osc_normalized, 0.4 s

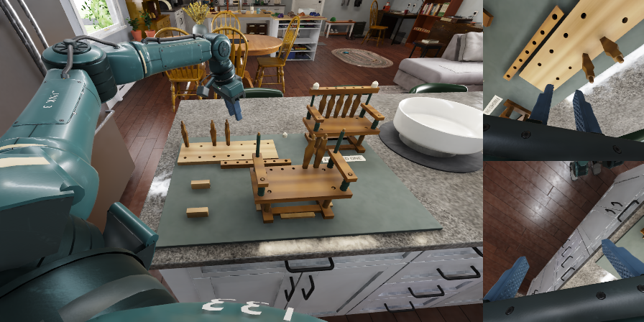R 337 -333 407, 0 0 -100, 0 100 0, 110. L 580 425 176, 24 -9 -97, 34 94 -1, 30. Base. Head 36 41. Camera 98 50 501, 61 44 -65, 59 -81 0

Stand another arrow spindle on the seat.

[0.000, 0.000, 0.000, 0.000, 0.000, 0.000, -1.00, 0.023, 0.222, -0.054, -0.002, -0.010, 0.117, 0.45, 0.000, 0.000, 0.000, 0.000, 0.000]
